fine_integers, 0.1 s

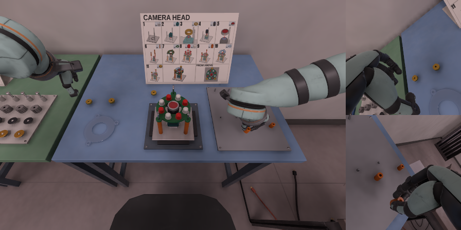R 378 -256 84, 0 0 -100, 26 -96 0, 7, tips 13 28 104, 20 44 105, 5 50 106. L 446 284 204, 0 0 -100, -94 -34 0, 25, tips 13 -13 91, 13 -66 91, 5 -36 63. Base. Head 0 48. Camera 130 -1 508, 58 0 -82, 0 -100 0
37782,-25594,8397,-31102,-4154,-60,664,1340,2774,10445,1972,4402,10483,470,4994,10624,44606,28353,20361,25735,-17968,52,2509,1286,-1326,9098,1320,-6562,9121,526,-3627,6257,0,0,0,-13,8386

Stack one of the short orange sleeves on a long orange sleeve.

40078,-21377,10566,-31084,-4290,-46,0,1240,3674,10145,1872,4202,10383,470,4193,10224,44654,28395,20316,25726,-17960,46,2530,1290,-1284,9094,1300,-6580,9111,527,-3628,6268,-1,0,-1,-19,8373
